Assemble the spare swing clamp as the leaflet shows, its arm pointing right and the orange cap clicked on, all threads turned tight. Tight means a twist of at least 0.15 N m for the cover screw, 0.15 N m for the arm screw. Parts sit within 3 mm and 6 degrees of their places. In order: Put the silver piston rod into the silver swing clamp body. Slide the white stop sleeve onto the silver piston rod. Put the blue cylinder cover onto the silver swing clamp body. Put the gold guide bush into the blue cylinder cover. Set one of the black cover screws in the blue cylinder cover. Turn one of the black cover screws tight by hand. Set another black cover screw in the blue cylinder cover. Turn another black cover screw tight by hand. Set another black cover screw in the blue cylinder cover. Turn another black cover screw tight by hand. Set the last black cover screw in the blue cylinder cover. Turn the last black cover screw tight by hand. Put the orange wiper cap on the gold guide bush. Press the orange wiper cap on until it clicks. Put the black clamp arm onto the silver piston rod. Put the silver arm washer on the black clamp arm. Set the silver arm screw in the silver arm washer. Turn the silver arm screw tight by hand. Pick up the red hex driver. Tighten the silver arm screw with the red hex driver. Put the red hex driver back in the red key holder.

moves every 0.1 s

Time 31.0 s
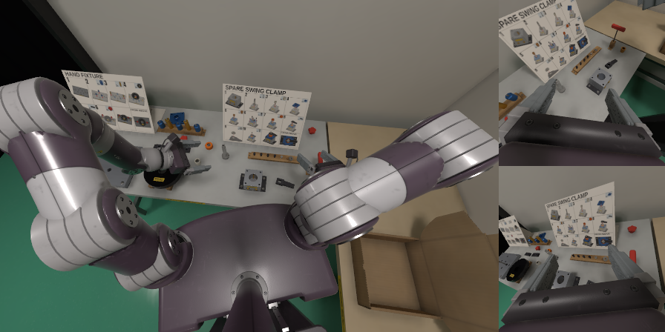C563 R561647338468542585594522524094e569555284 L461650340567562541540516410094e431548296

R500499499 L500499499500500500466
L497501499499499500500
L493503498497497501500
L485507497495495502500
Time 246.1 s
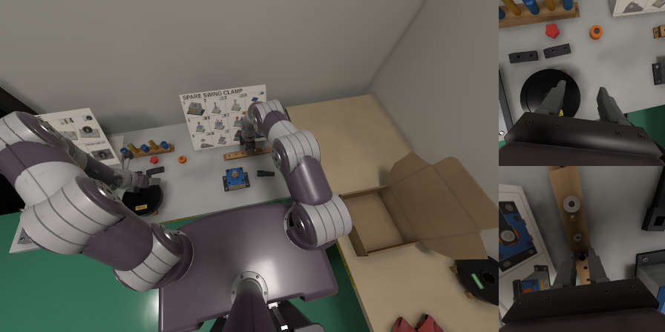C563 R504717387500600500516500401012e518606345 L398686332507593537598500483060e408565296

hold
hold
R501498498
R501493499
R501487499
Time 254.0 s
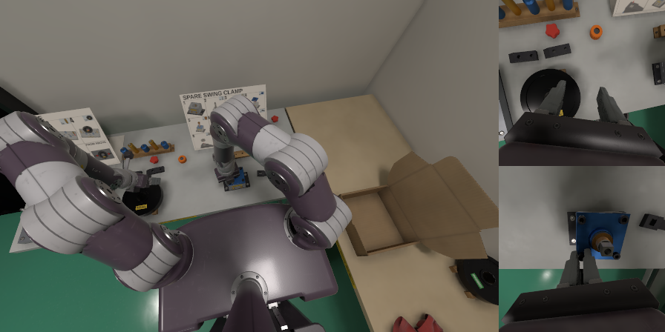C563 R480703336499600500594501534012e496579320 L398686332507593537598500483060e408566297

hold
hold
hold
hold
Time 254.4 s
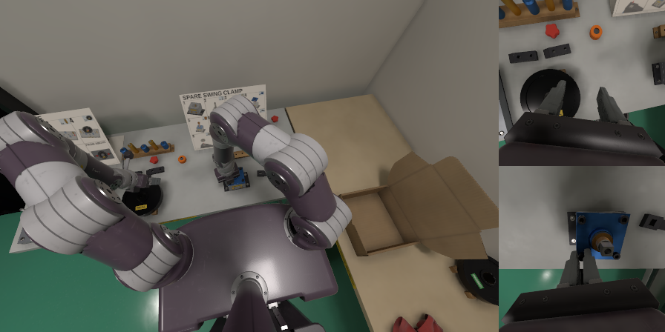C563 R480703336499600500594501535012e496579320 L398686332507593537598500483060e407566297

R500500499501517500500
R500500499501536500500
R500500499500550501500
R499500499499558501500
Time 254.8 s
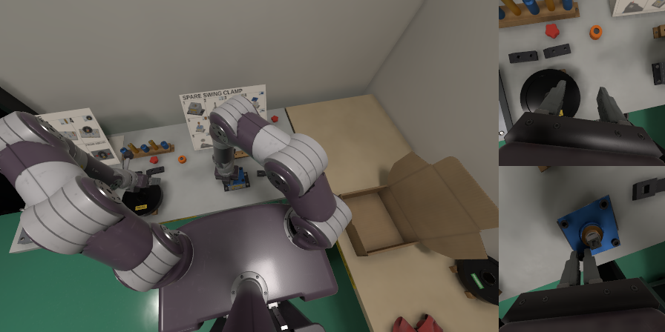C563 R480703336499600501598501481012e495579320 L398686332507593537598500483060e407566297

R499500499500562500500
R499500499500562500500
R499500499500562501500
R499500500500559501500
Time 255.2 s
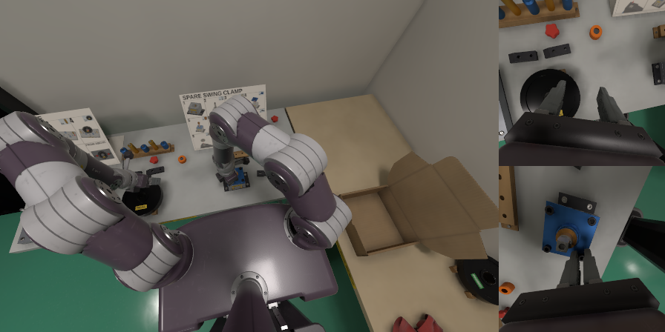C563 R480703336500600501547501412012e495579320 L398686332507593537598500483060e407566297

R498500500500545501500
R498500500500530501500
R498500500500523501500
R498500500500521501500
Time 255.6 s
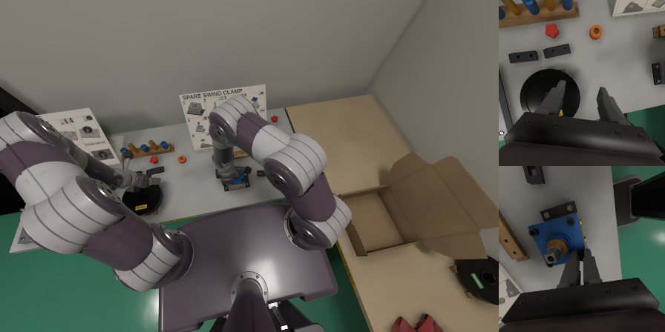C563 R480703336500600500505500400012e495579320 L397686332506593537598500483060e407566297

R498500500500521501500
R498500500500521501500
R498500500500520501500
R498500501500520501500
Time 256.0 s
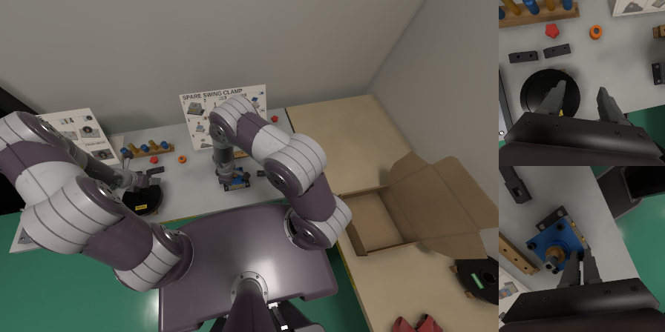C563 R480703336500600500476500403012e495579320 L397686332507593537598500483060e407566297

R498500501500521501500
R498500501501521501500
R498500501501521501500
R498500501500521501500
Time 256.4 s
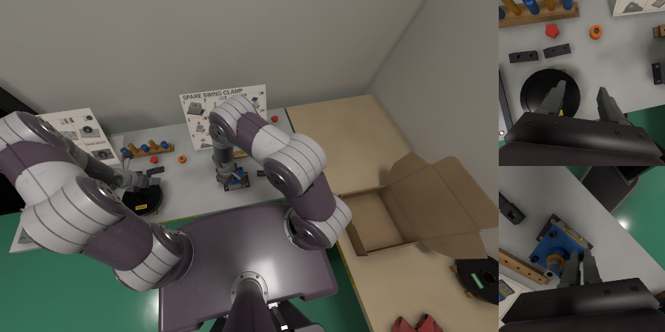C563 R480703336500600500448500415012e495579320 L398686332507593537598500483060e407566297

R498500501500520501500
R498500501501520501500
R498500501501521501500
R498500501500521501500
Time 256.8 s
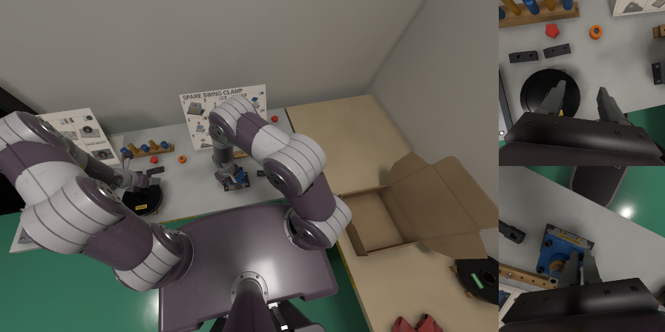C563 R480703336500600500425500433012e495579320 L398686332507593537598500483060e407566297

R499500501500520501500
R499500501501523501500
R499500501501537501500
R499500501500549501500
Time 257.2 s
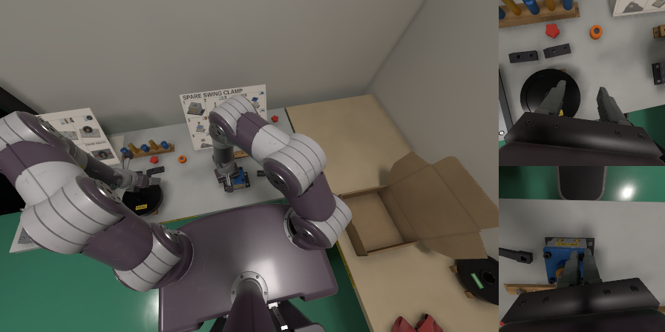C563 R480703336500600500404500472012e495579321 L398686332507593537598500483060e407566297

R499500501500543501500
R499500501501530501500
R501499500500492500500
hold
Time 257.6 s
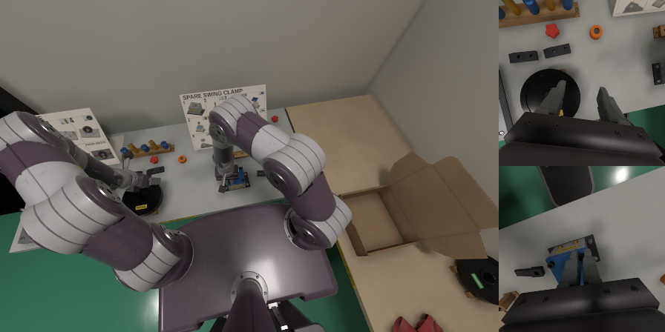C563 R480703336500600499401500490012e495579321 L398686332507593537598500483060e408566297

hold
hold
hold
R501499500500516500500
R501499500500533500500
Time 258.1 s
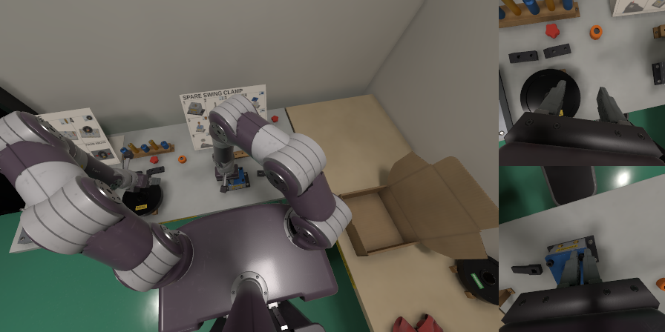C563 R480703336500600499400500496012e495579321 L398686332507593537598500483060e408566297

R501499500501546500500
R501500500501552500500
R501500500500555500500
R501500499500555500500
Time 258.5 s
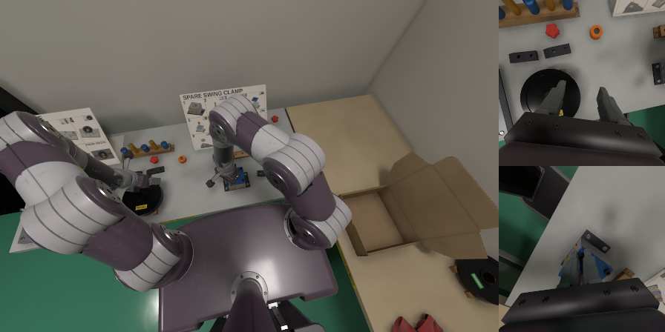C563 R480703336499600499423500563012e495579321 L398686332507593537598500483060e408566297

R502500499500555499500
R502500499500556499500
R502500499500556500500
R502500499500554500500
